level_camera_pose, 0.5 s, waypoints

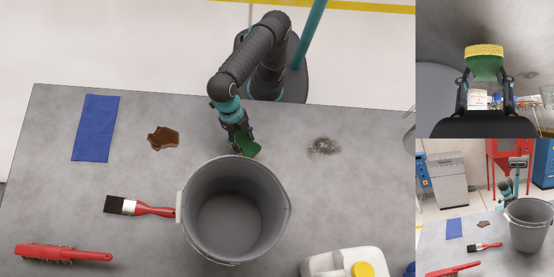R 110 1145 428, 31 89 -33, 73 0 69, 46. Camera 2090, 0 93 36, 100 0 0
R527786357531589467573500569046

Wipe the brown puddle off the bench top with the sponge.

R502786362517589458592500539045
